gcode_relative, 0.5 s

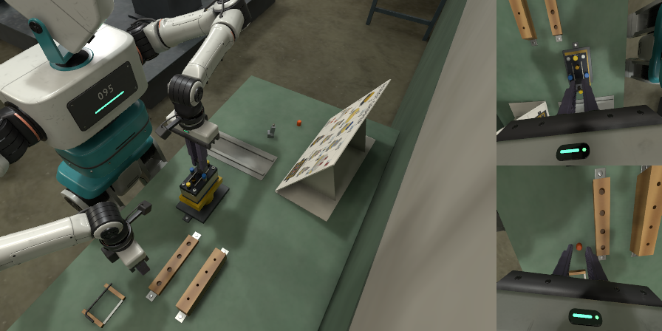R 382 -247 46, 0 0 -100, 97 -26 0, 32. L 385 46 178, 0 0 -100, -100 0 0, 15. Base. Camera 781 -351 882, -31 52 -80, 86 52 1

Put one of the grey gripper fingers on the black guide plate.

T2 G91 G1 X0.1 Y-0.2 Z-5.3 A0.0 B0.0 C0.0 S30.1
